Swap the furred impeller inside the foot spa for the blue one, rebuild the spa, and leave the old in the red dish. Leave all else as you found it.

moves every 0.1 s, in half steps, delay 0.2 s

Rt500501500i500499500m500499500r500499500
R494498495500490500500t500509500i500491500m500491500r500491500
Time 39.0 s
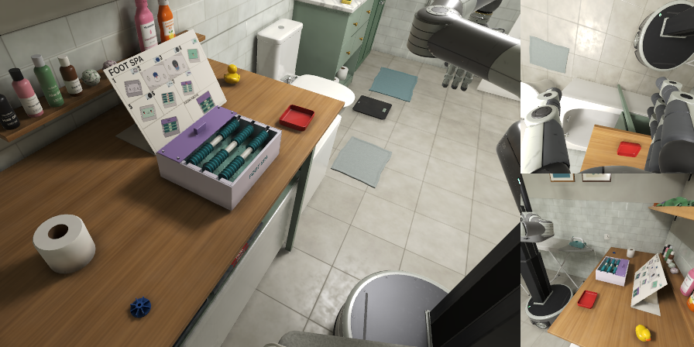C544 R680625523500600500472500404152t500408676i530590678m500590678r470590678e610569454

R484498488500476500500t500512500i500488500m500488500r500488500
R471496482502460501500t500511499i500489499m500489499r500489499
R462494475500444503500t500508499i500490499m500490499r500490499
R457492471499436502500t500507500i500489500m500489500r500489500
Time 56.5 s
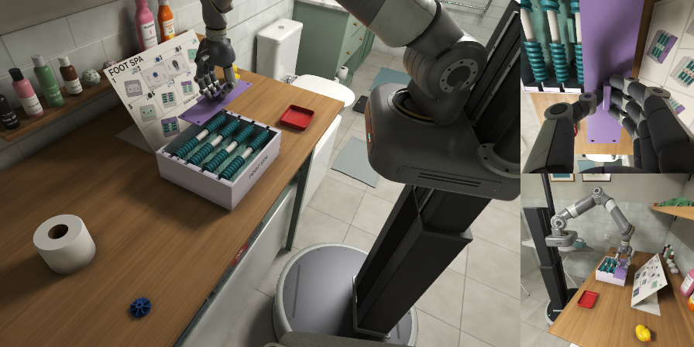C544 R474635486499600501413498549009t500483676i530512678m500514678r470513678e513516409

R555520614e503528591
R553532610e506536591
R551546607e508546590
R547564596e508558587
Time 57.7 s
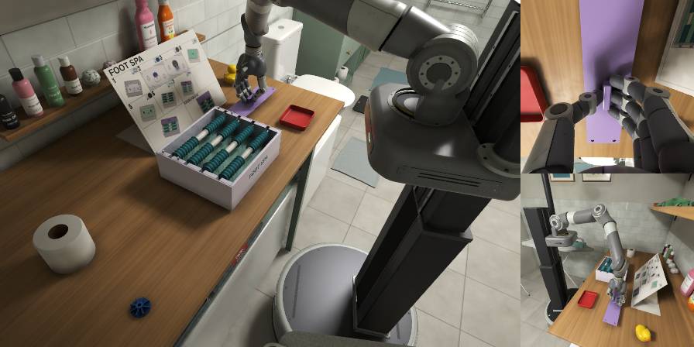C544 R499670537498600500413498549009t500483676i530512678m500514678r470513678e515546456

hold
R500510500502498501500
R501520498
R501522498502498501500
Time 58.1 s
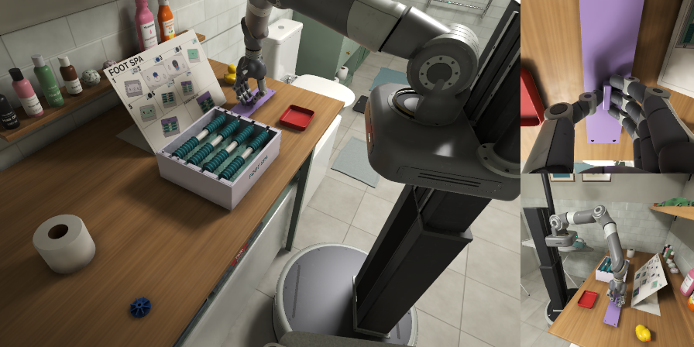C544 R499672537497600501413497549009t500483676i530512678m500514678r470513678e515547456

R500518500
R500512500
hold
hold
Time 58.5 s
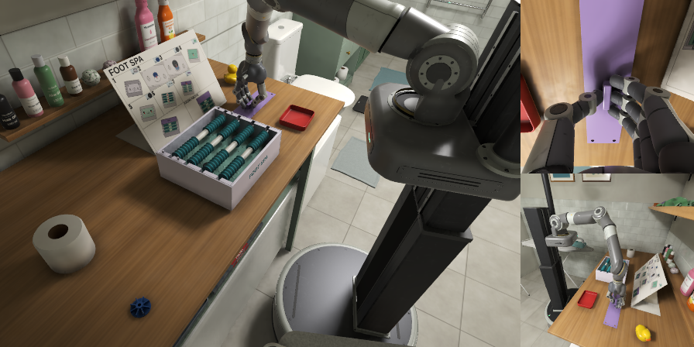C544 R499676537497600502412496547009t500483676i530512678m500514678r470513678e515549457

Rt500512495i500494498m500492497r500494498
Rt500504498i500498499m500497499r500498499
Rt500499500i500501500m500501500r500501500
Rt500498500i500502500m500502500r500502500
Rt500497500i500503500m500503500r500503500
Rt500496500i500504500m500504500r500504500
Rt500491500i500510500m500508500r500511500
R500500500t500494500r500509500
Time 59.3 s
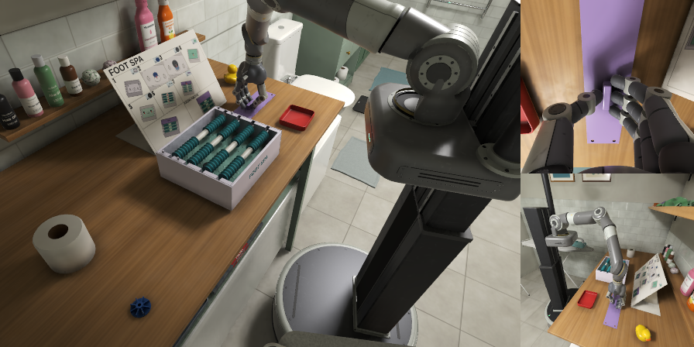C544 R499677537497600502412496547013t500480676i530515678m500516678r470515678e515549457

hold
hold
hold
hold
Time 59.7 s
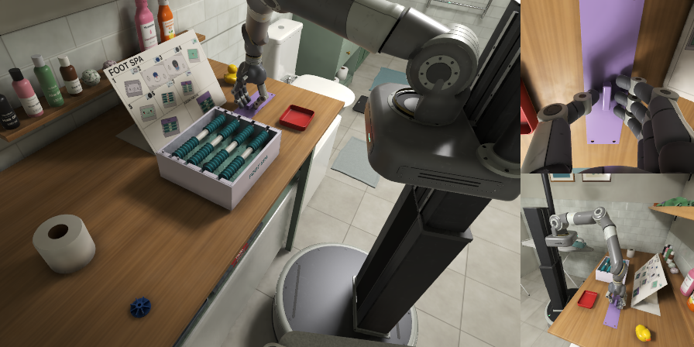C544 R499677537497600502412496547027t500474676i530523678m500524678r470524678e515549457

R500478500
R500454500
R500432500e502458484
R503422500e501456481
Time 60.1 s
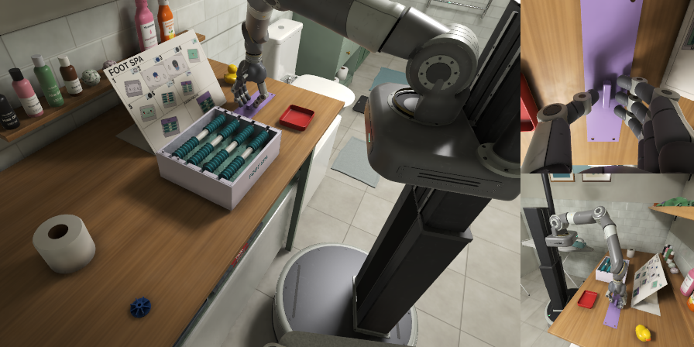C544 R499673537497600502412496547028t500473676i530524678m500524678r470525678e515548457

R500432500
R498454499
R500476500
hold
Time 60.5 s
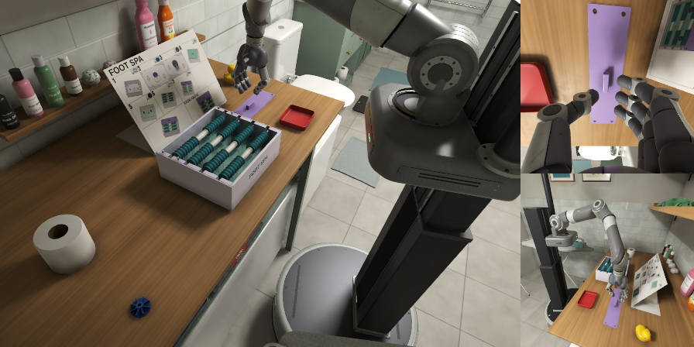C544 R499659537496600502412496547028t500473676i530524678m500524678r470525678e516538453

hold
hold
Ri500501500m500501500
Rt500490504i500514503m500510503r500513503
Rt500469507i500547504m500531506r500546504
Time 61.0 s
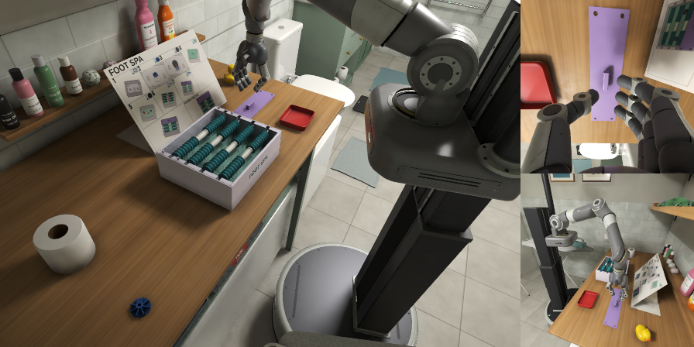C544 R499657537497600502412496547028t500473676i530525678m500524678r470525678e516536452

Rt500448504i500576494m500552503r500576494
Rt500443497i500582479m500555497r500583478
Ri500559475m500539494r500560475
hold
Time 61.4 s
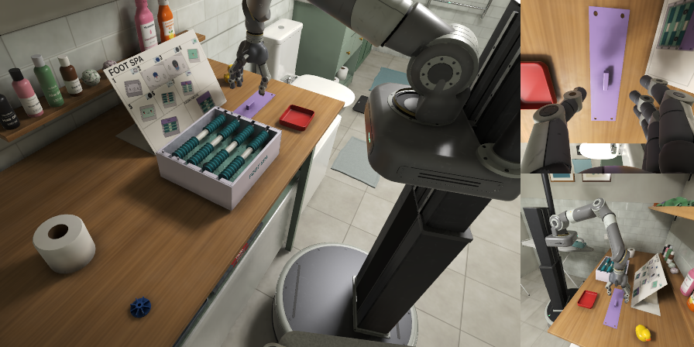C544 R499657537497600502412496547116t500432682i530593677m500571683r470593677e516536452

Rt500489496i500512490
Rr500504496
R500498497t500501499m500497500r500502498
R495494484t500510500m500489500
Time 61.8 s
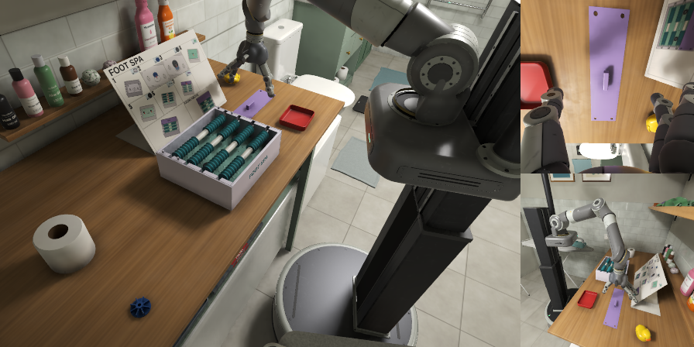C544 R499657537497600502412496547152t500409677i530623658m500590679r470623659e516536452

R489490465t500511500
R482484443t500511499m500490499
R477480426500502500500t500508499m500490499
R474478417t500507499m500490499e486464431
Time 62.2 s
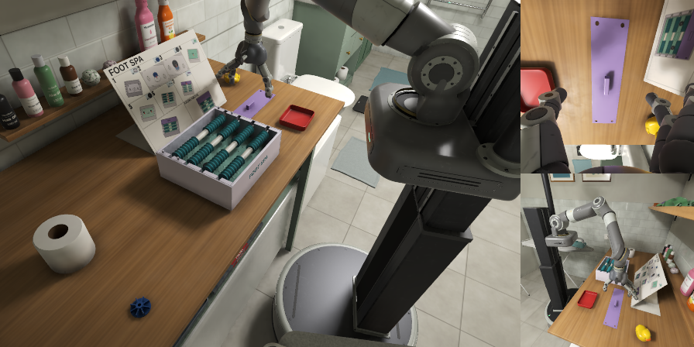C544 R497655531497600502412496547138t500418677i530625657m500579679r470624657e515534449

R474478414t500506500m500489500e487468426
R473478411t500506500m500488500e491468427
R473478411t500507500m500487500e496468430
R475480412t500508500m500488500e499470430
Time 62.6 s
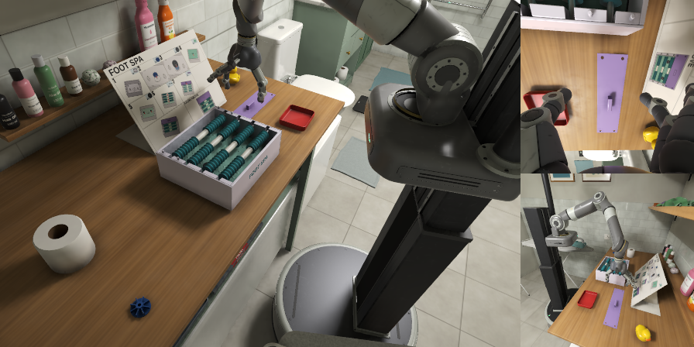C544 R492650513496600502413495548118t500426676i530625657m500567678r470624657e513525434

R473480411t500508500m500488500e501474431
R472482413t500509500m500488500e505476432
R472484413t500509500m500488500e507480433
R473484411t500509500m500488500e509482433
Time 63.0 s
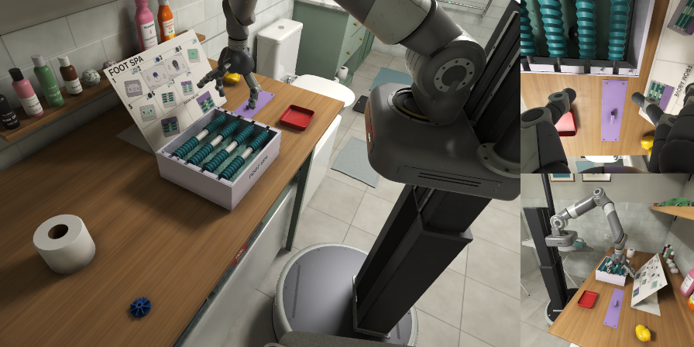C544 R486646493496600502413495548095t500434676i530625657m500552678r470624657e512518418

R473486411498502499500t500510500m500488500e511484434
R473488411t500510500m500488500e511488434
R473492411t500510500m500488500e512490437
R474498414t500511500m500488500e511494441
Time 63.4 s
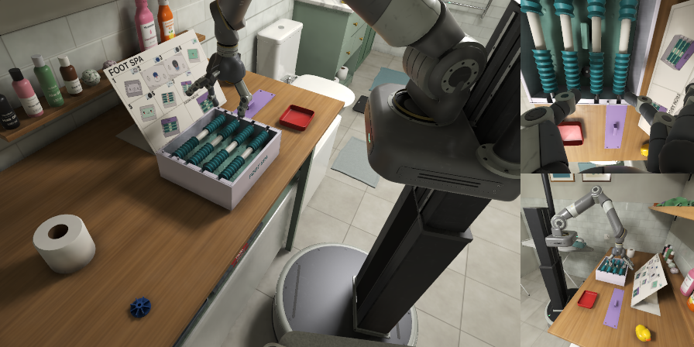C544 R479642471496600502413496549068t500445676i530625657m500537678r470624657e515513399

R477506424t500512500m500495500e508502449
R482514443t500512500m500495500
R488520462t500512500
R494526481t500513500
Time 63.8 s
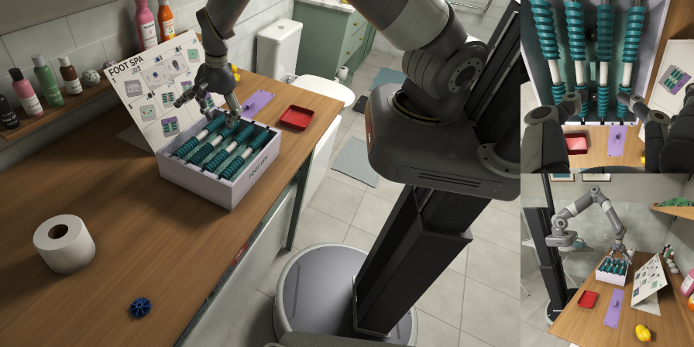C544 R474643454497600502413496549047t500457676i530625657m500527678r470624657e517513387

R498528493t500513500
R500518500t500504498i500499501m500493498r500499501
Rt500503499i500500501m500499500r500501500
Rt500504499i500499501m500495499r500500501
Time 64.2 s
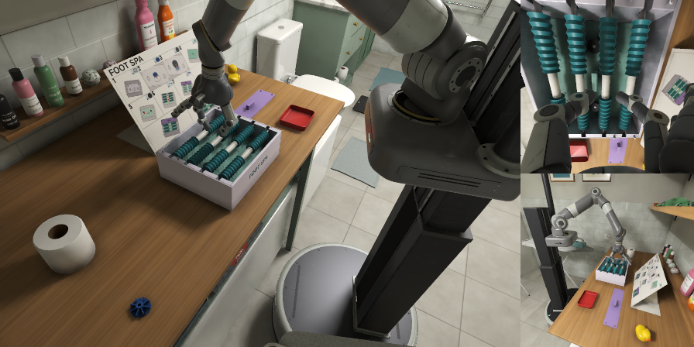C544 R473648451497600502413496549032t500469676i530625657m500525678r470624657e516515386

Rt500511498i500494505m500489496r500494505
R500504500t500500501i500499500m500501500r500499500
R500528500t500500501i500505496m500505502r500502498
R500550500i500505496m500509503r500508493
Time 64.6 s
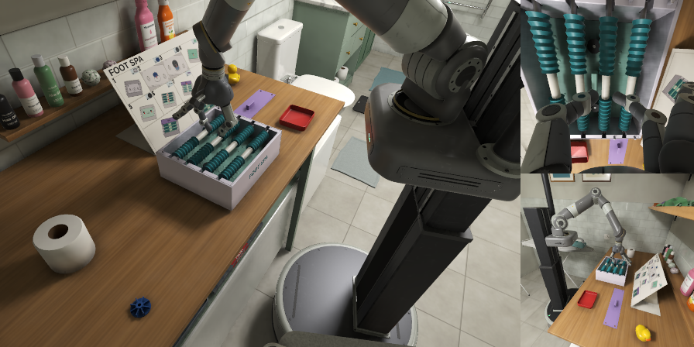C544 R473648451497600502413496549019t500475675i530619662m500517676r470621661e516515387

R500550500500502500500i500505496r500508493
R500536500i500504496r500504496
R503518500i500503497r500501499e491516499
hold
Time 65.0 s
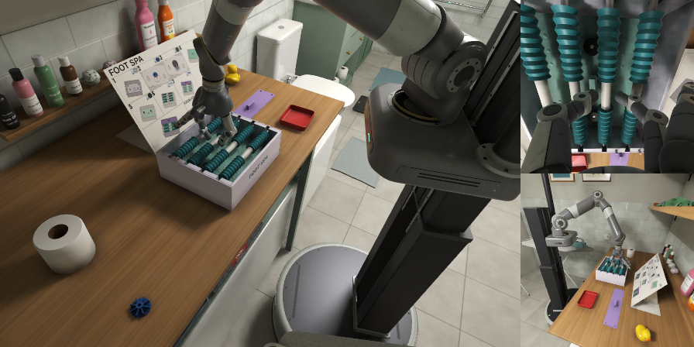C544 R473658451497600501413497550028t500473676i530622659m500524678r470625657e512520388

R500500500i500504496
hold
Rt500507500i500503497m500496501r500501499
Rm500491497
Rt500508500m500491497
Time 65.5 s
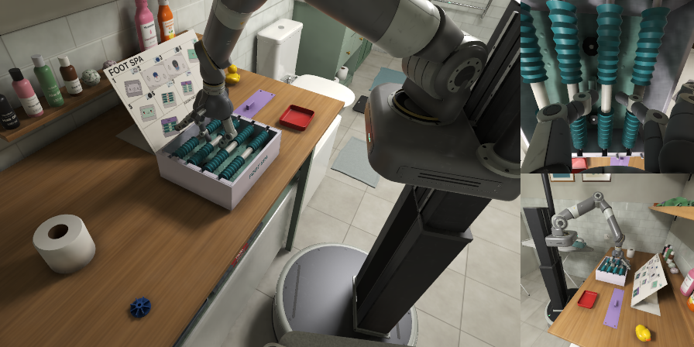C544 R473659451497600502413497550029t500473676i530622660m500525678r470625656e511522388

Rt500507500i500503497m500491497
Rt500507500i500503497m500491497
Rt500509499
Rt500510498i500503497
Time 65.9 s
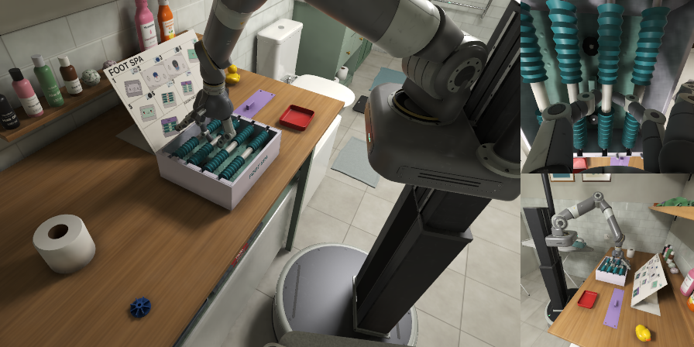C544 R473659451497600502413496550014t500480676i530621661m500517676r470626656e511522388

Rt500512497i500503497
Rt500513495
Rt500513494i500503497
Rt500512494i500503497m500491496
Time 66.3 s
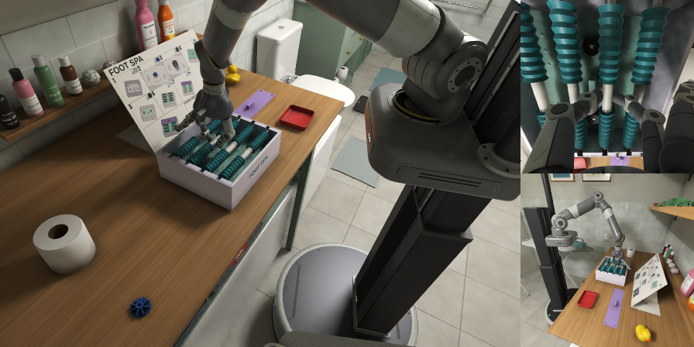C544 R473659451497600502413497550013t500482677i530619662m500518677r470626656e511522388

hold
hold
R499470502
R497438500
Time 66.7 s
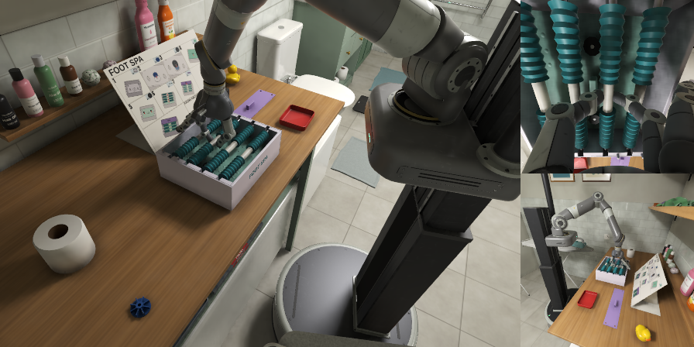C544 R473659451497600502413497550012t500483676i530618663m500519677r470626656e511522388

R496426499500498500500
R497430490500494500500
R490444463500480500500
R481460427500464500500e534470463
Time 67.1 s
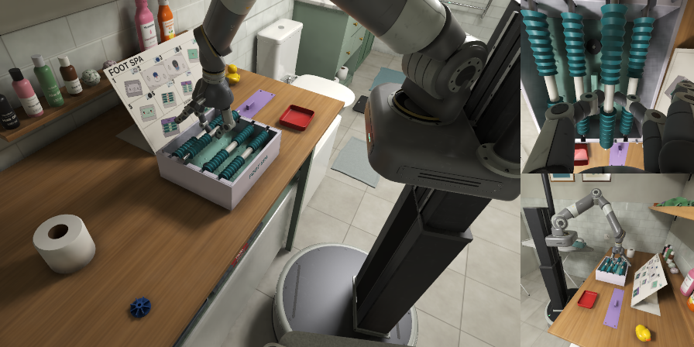C544 R473649451497600502413496549013t500485675i530617664m500520677r470626655e516515387

R473478398500450500500e535476456
R468490380500440500500e532480459
R466500376500436500500e527486463
R467510375500434503500e519494467
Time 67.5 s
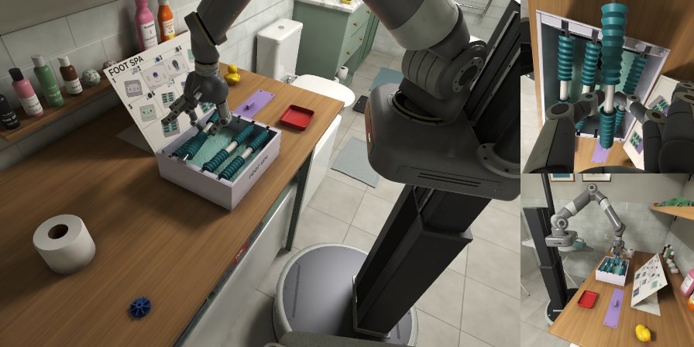C544 R469640436495600501403495525013t500485675i530617664m500520677r470626655e523507380

R467518375499436502500e512502469
R467524375499438502500e504510474
R465530378499438502500e498518476
R468536380499438502500e490526476
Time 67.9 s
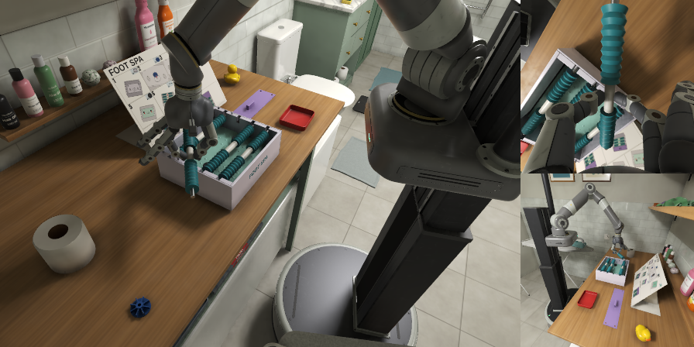C544 R462641408495600499403495475013t500485675i530617664m500520677r470626655e528506372

R470548384498442503500e482536477
R470560389496444502500e476546478
R473574404497450500500e470560480
R478584422498460503500e466566485
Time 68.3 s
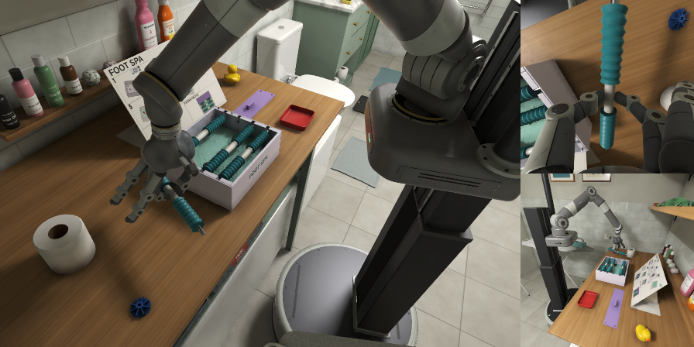C544 R454650381495600496425494434013t500485675i530617664m500520677r470626655e526512366

R487578451498476503500e471556492
R495560479499488502500e477542498
R500532497e486520505
R499510502e495504506
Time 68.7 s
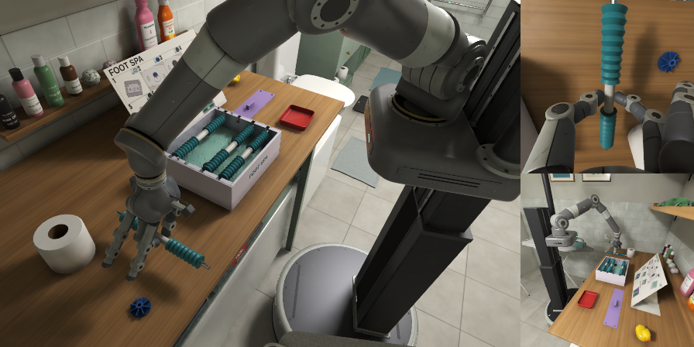C544 R449669363497600494450493413013t500485675i530617664m500521677r470626655e518529361

Re500498503
hold
R500500503
R502508504499500502500
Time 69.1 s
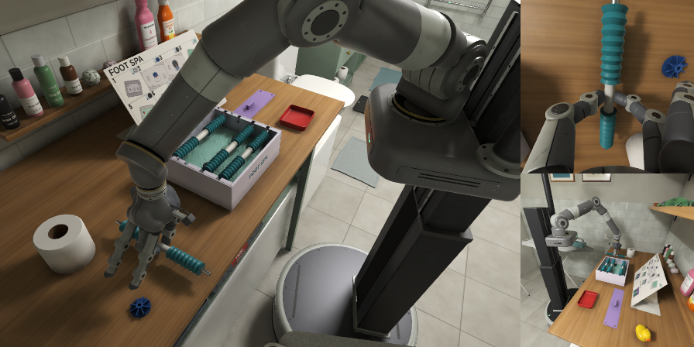C544 R449672363497600494451493413013t500485675i530617664m500521677r470626655e518529362

R502518504
R503522502
R500520500
R500512500
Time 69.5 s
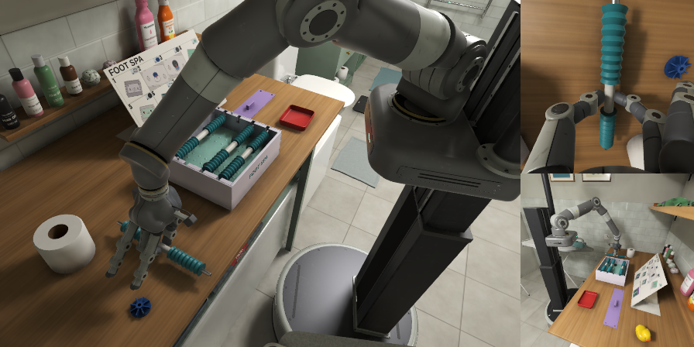C544 R450675363496600493451492413013t500485675i530617664m500521677r470626655e516531362

hold
hold
hold
Rt500493500i500503497m500504499
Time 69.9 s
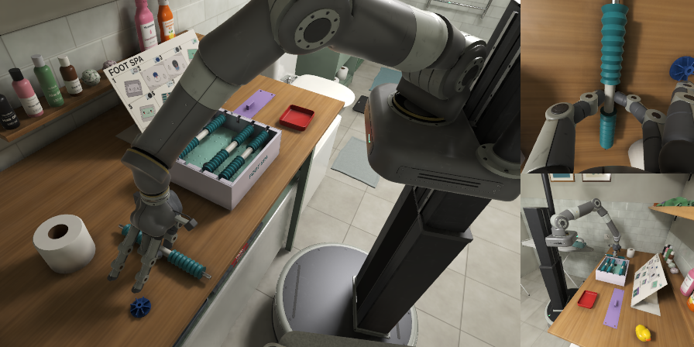C544 R450677363496600493451492413013t500485675i530617664m500521677r470626655e516532363

Rt500494499
Rt500495498
Rt500494499i500503497m500505500
Rt500497500i500504497m500507501
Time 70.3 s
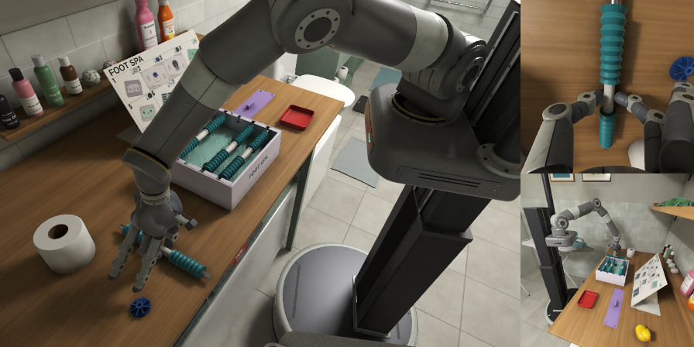C544 R450677363496600493451492413020t500480674i530614666m500524676r470626655e516532363

Rt500498502i500504497m500506502
Ri500503497
Ri500503497
Ri500503497
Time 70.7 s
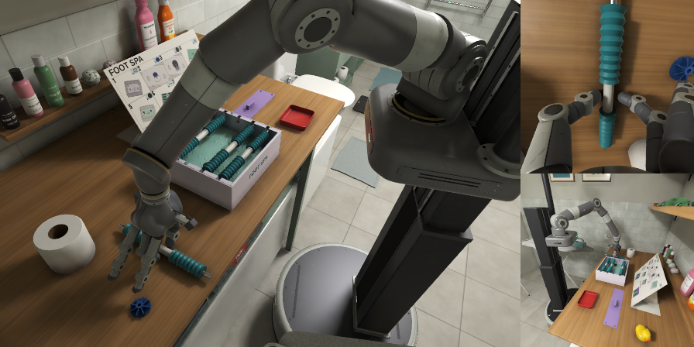C544 R450677363496600493451492413030t500477675i530617664m500530677r470626655e516532363

Ri500508494
Ri500508493
hold
R500496500t500496500i500502498m500496500r500498501
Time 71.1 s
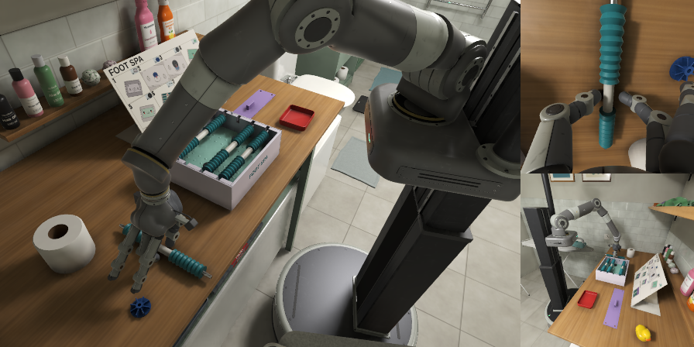C544 R450677363496600493451492413030t500477676i530621660m500531678r470626655e516532363

R500472500
R500446503m500496500r500499501e518464496
R502432507500504500500t500499500m500499500e524456498
R508432516498510499500t500503499i500498502m500496499r500499502e525452503
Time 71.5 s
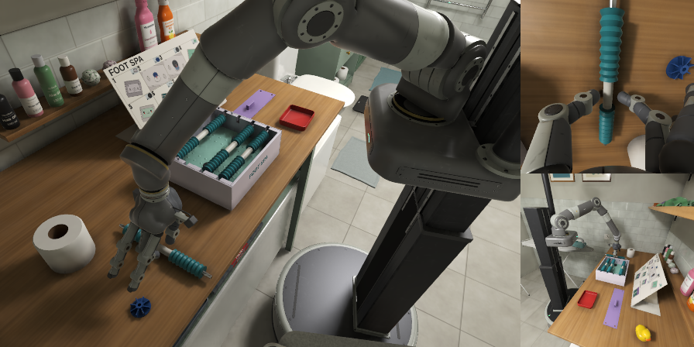C544 R450673363496600493451492413030t500475676i530625656m500528678r470624657e517530363

R520434544498524499500t500499500i500500501m500498500r500500501
R532438575500540500500t500503499i500499501m500495499r500498502
R542446595500552500500t500498501i500501500m500499501r500500499
R545452602500556500500r500501499
